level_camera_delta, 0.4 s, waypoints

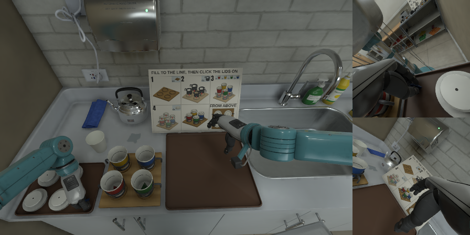R 145 473 350, -11 97 24, -39 -26 88, 88, tips 15 -5 124, 24 98 125, 6 98 125. L -330 654 202, -1 100 0, -55 0 83, 6, tips 15 -36 125, 25 -56 126, 7 -59 125. Base. Head -12 47. Camera 676, 0 73 68, 100 0 0

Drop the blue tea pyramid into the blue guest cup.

R500500500500500500501t500500500i500500500m500500500 L510434507500496499494t501489497i498506498m500503499 B500500500 E500500
